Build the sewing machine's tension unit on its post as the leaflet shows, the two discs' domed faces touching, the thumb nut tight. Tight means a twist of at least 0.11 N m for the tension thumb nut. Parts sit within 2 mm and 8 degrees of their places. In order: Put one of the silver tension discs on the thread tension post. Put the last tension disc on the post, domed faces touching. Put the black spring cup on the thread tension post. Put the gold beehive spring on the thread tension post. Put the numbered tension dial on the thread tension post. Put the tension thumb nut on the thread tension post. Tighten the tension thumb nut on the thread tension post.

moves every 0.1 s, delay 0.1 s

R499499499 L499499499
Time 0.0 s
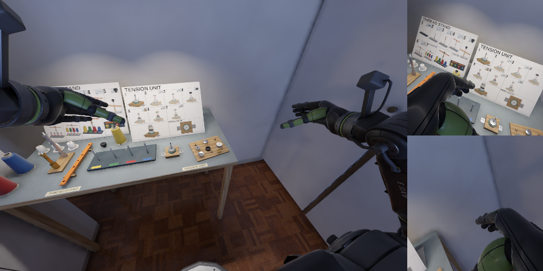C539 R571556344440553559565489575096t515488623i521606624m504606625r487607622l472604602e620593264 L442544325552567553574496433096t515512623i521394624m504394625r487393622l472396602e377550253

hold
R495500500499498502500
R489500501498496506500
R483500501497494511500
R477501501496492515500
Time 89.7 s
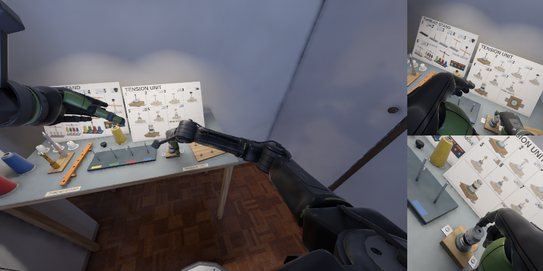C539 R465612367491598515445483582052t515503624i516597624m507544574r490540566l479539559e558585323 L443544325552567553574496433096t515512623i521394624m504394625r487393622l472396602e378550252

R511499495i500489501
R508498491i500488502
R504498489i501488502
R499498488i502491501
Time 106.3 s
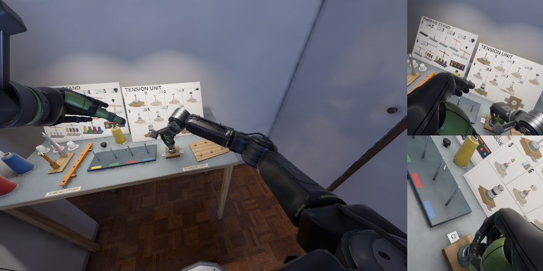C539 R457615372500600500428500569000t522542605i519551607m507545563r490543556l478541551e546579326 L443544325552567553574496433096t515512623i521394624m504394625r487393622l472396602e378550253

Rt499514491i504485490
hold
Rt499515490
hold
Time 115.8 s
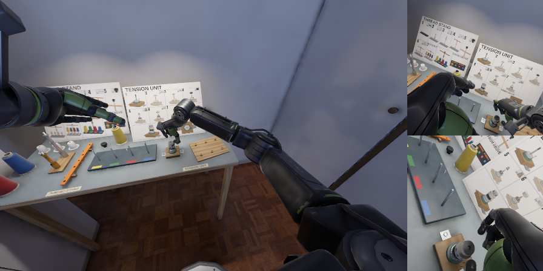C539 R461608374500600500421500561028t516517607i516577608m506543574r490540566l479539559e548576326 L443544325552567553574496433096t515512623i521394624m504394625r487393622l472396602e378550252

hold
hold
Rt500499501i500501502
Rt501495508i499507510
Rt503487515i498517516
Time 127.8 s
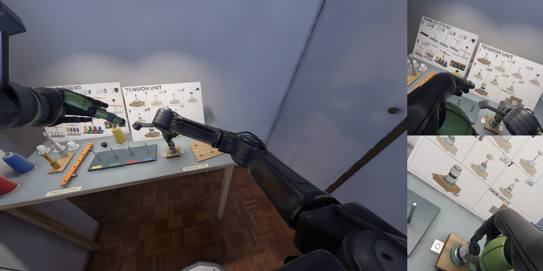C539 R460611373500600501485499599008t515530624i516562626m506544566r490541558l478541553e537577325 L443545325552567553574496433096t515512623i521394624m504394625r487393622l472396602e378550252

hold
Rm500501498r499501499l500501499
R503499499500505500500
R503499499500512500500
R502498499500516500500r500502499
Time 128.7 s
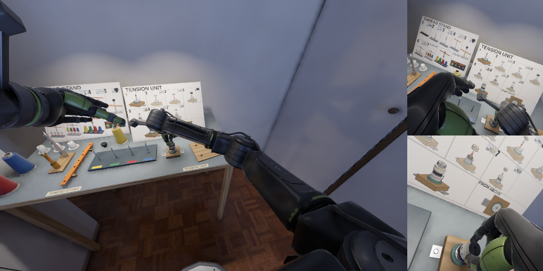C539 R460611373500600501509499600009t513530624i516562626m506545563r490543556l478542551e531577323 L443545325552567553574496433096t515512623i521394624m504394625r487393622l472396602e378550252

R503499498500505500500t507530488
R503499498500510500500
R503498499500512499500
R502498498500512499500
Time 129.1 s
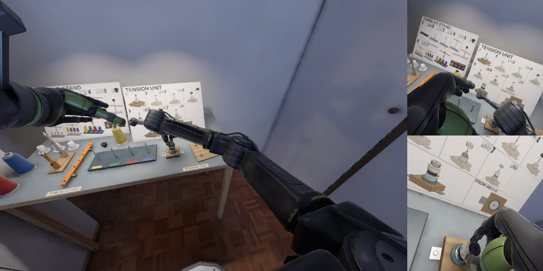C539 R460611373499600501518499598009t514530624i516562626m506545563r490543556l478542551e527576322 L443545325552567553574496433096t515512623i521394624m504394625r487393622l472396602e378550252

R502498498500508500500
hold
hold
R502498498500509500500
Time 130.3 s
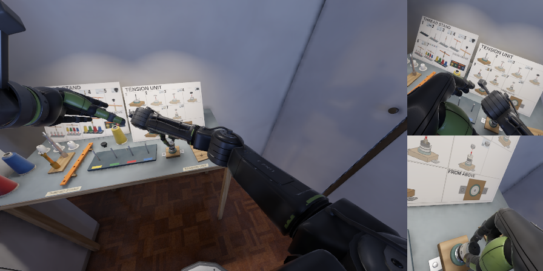C539 R460611373500600501555499584009t515530624i516562626m506545563r490543556l478542551e517569320 L443544325552567553574496433096t515512623i521394624m504394625r487393622l472396602e378550252

hold
hold
R502499499500500500500
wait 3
Rt506528489i505471487
Rt503514496i502485495
Rt500499500i499500500
Rt499498500i499502500
R501499499t500496500i500504500
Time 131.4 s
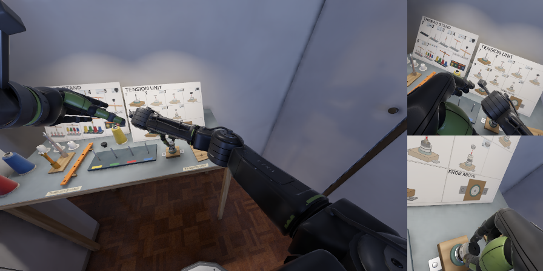C539 R460611374500600501555499584011t515528625i515564626m506545563r490543556l478542551e517569320 L443544325552567553574496433096t515512623i521394624m504394625r487393622l472396602e378550252

Rt500490499i500511499m500499503r500498502l500499502
Ri500511499r500499504
Rt500495500i500506500m500498508r500498507l501498505
Rm500499507l501499503
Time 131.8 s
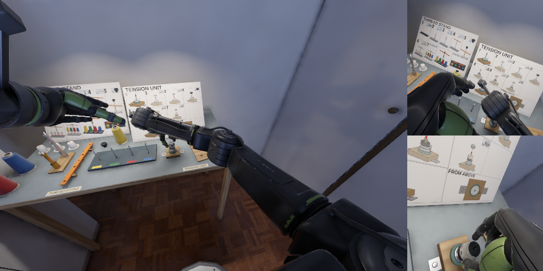C539 R460611374500600501555499584025t515519624i515574625m506544566r490542559l478541553e517569320 L443544325552567553574496433096t515512623i521394624m504394625r487393622l472396602e378550252

Rt500501500i500499500m500500506r500500504
Rt500501500i500499500m500501503r500500502l501499503
Rt500501500r500500502
Rm500500501
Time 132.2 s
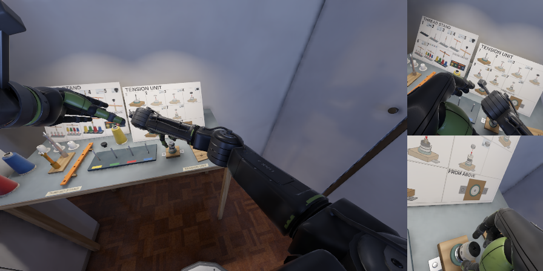C539 R460611374500600501555499584024t515520624i515574625m506543573r490541564l479540556e517569320 L443544325552567553574496433096t515512623i521394624m504394625r487393622l472396602e378550252

Rt500499500i500501500m500500501r500499501l500500502
R501495499t500497500i500503500r500499501
R501489498
R501486497501497500500e504489504
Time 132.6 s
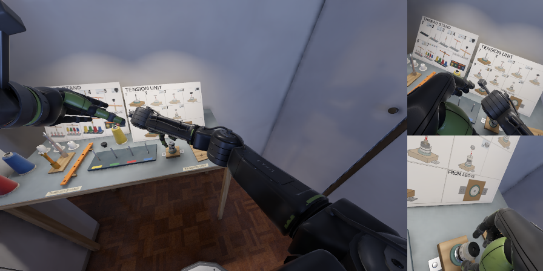C539 R460609373500600501555499584027t515518624i515576626m506544574r490540566l479539560e517568320 L443544325552567553574496433096t515512623i521394624m504394625r487393622l472396602e378550252

R502487498502492499500e511487507
R502487499503487498500e516488508
R502487498504484498500e517490509
R503486498505483498500e520491509
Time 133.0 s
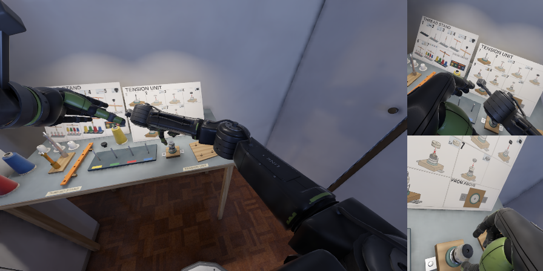C539 R460604373502600506539494592028t515517624i515577626m506544574r490540566l479539560e523563323 L443544325552567553574496433096t515512623i521394624m504394625r487393622l472396602e378550252

R505486498505483499500
R508487497506484499500
R510487497510486500500
R512488496513488502500
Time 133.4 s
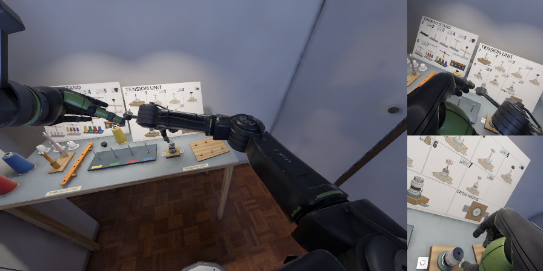C539 R462598373501598518516482597028t515517624i515577626m506544574r490540566l479539560e535561327 L443544325552567553574496433096t515512623i521394624m504394625r487393622l472396602e378550252

R514489495513489502500
R516490495513490502500
R517490495514490502500e533506502
R517489495514489502500
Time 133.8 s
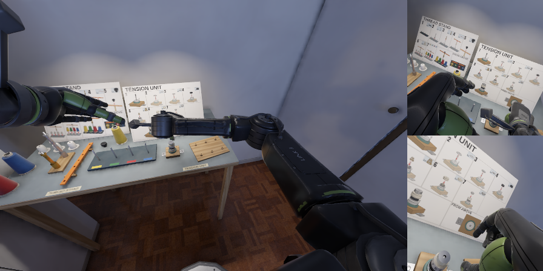C539 R468593372494593537502463593028t515517624i515577626m506544574r490540566l479539560e549562329 L443544325552567553574496433096t515512623i521394624m504394625r487393622l472396602e378550252

R517489495514489502500
R517490495514489503500
R518490495514489503500
R518490496514489502500
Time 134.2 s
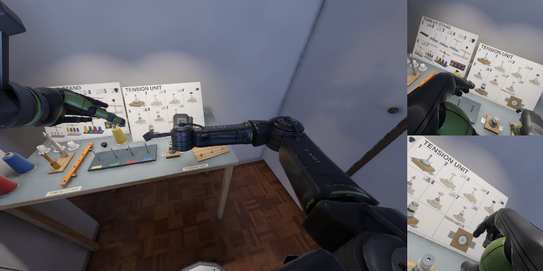C539 R475589370483582554489443582028t515517624i515577626m506544574r490540566l479539560e564563328 L443545325552567553574496433096t515512623i521394624m504394625r487393622l472396602e378550252

R517490496514489502500
R517490496513489502500
R517490496513489502500e534500489
R516491496513490502500e531499489
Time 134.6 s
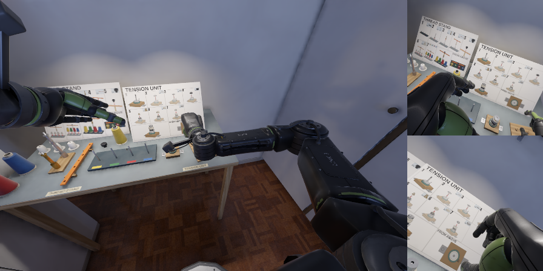C539 R482585369471569566478428566028t515517624i515577626m506544574r490540566l479539560e579564324 L443545325552567553574496433096t515512623i521394624m504394625r487393622l472396602e378550252

R515491496513491502500
R512493497510492502500
R508495498506494501500
R504498498503497501500
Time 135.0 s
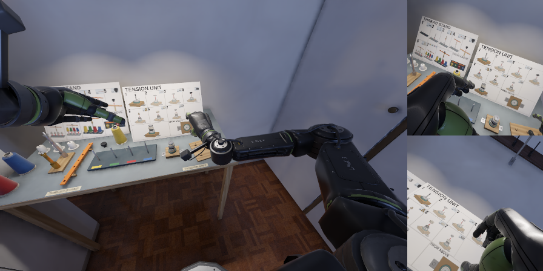C539 R486581369462558572473419551028t515517624i515577626m506544574r490540566l479539560e588564320 L443544325552567553574496433096t515512623i521394624m504394625r487393622l472396602e377550252

hold
hold
hold
hold
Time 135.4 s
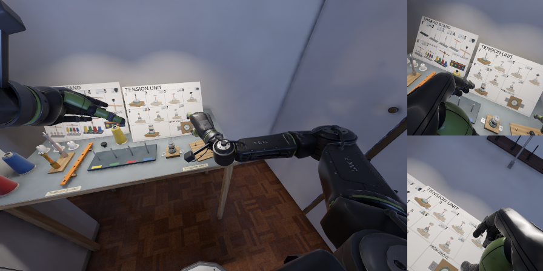C539 R487581368461557572473418550028t515517624i515577626m506544574r490540566l479539560e589565319 L443544325552567553574496433096t515512623i521394624m504394625r487393622l472396602e378550252

hold
hold
hold
hold
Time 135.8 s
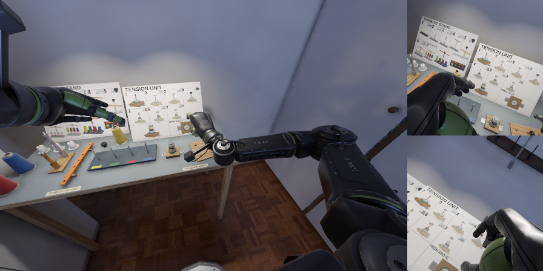C539 R486581368461557572473418550028t515517624i515577626m506544574r490540566l479539560e589565319 L443544325552567553574496433096t515512623i521394624m504394625r487393622l472396602e378550252

hold
hold
hold
hold
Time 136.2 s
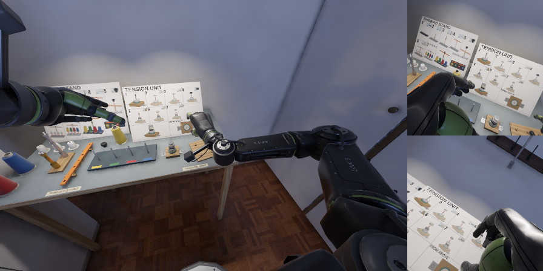C539 R486581368461557572473418550028t515517624i515577626m506544574r490540566l479539560e589565319 L443544325552567553574496433096t515512623i521394624m504394625r487393622l472396602e378550252

done
